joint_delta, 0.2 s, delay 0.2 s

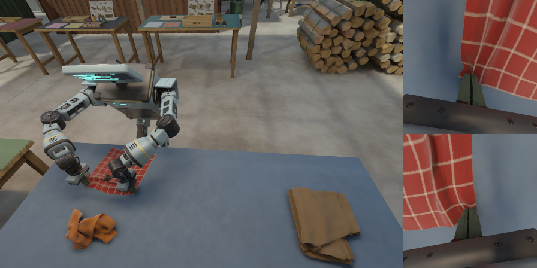R joints 126 18 -101 68 -84 82 -39, 626 -121 821, 1 -1 -100, 100 -3 1, 1. L joints 130 21 -110 68 101 -77 -47, 637 158 818, 2 3 -100, -100 4 -2, 2. Torso joints 326. Base. Camera 1053 625 1736, -68 -12 -72, -13 99 -4

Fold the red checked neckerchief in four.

R553549506638468496606499 L551563503647451524574498 B500500500
